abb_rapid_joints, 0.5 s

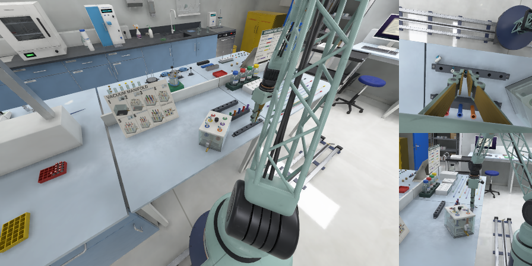R joints 53 38 114 0 28 -54, 444 -556 82, 0 0 -100, -1 100 0, 11. Torso joints 159. Base. Head -33 48. Camera 47 167 727, 57 -36 -74, -54 -84 0
MoveAbsJ [53.3,37.5,114.5,0.2,27.8,-54.3], vmax, fine, tool0;
g_MoveTo 10.5;
Set_torso [158.6];
Set_base [0.0,0.0,0.0];
Set_head [-32.5,47.9];

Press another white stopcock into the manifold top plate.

MoveAbsJ [51.3,30.4,113.1,-0.5,37.0,-39.8], vmax, fine, tool0;
g_MoveTo 0.0;
